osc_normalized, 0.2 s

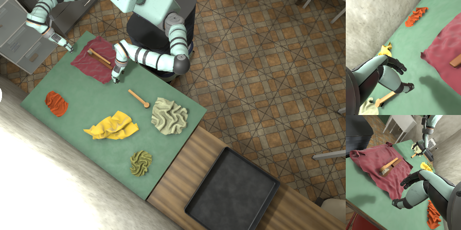R 581 -225 92, 0 0 -100, 0 100 0, 40, tips 12 13 104, 18 65 105, 3 66 105. L 548 122 84, -9 -1 -100, -100 0 9, 36, tips 13 -15 104, 18 -64 105, 4 -64 105. Base. Camera 797 667 1245, -20 -15 -97, -57 82 -1

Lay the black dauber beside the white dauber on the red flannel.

[0.001, 0.002, 0.000, 0.000, 0.000, 0.000, -0.01, 0.000, 0.000, 0.000, 0.000, 0.000, 0.000, 0.000, 0.000, 0.000, 0.044, 0.236, 0.008, 0.000, -0.011, -0.027, 0.10, 0.000, 0.000, 0.000, 0.000, 0.000, 0.000, 0.000, 0.000, 0.000, 0.000, 0.000, 0.000]
